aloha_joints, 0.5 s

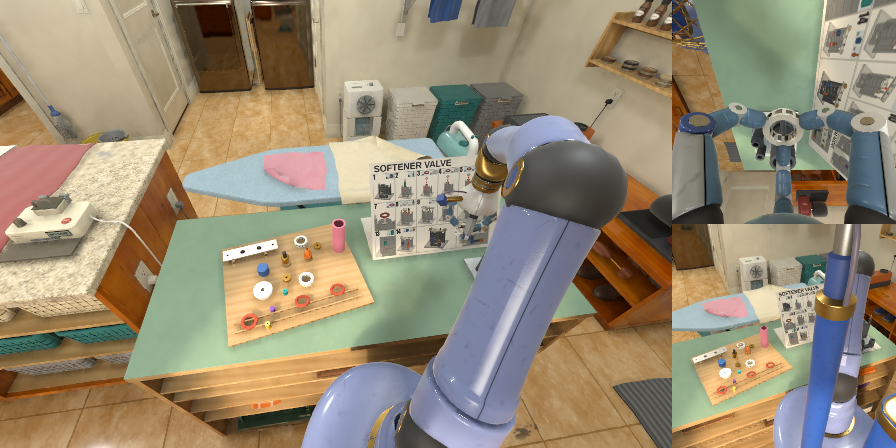R joints 37 28 9 90 -4 63 3, 481 -253 196, 0 1 -100, 86 -51 -1, 39, tips 0 -30 132, 23 13 132, -23 12 132. Torso joints 574. Base. Camera 20 140 750, 69 -9 -72, -13 -99 0
[0.652, 0.489, 0.149, 1.568, -0.071, 1.098, 0.048, 0.27, 0.000, -0.030, 0.132, 0.023, 0.013, 0.132, -0.023, 0.012, 0.132, 0.574, 0.000, 0.000, 0.000]

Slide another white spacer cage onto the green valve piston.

[0.804, 0.744, 0.097, 1.184, -0.071, 1.220, -0.171, 0.17, 0.000, -0.029, 0.133, 0.020, 0.013, 0.131, -0.019, 0.012, 0.131, 0.574, 0.000, 0.000, 0.000]
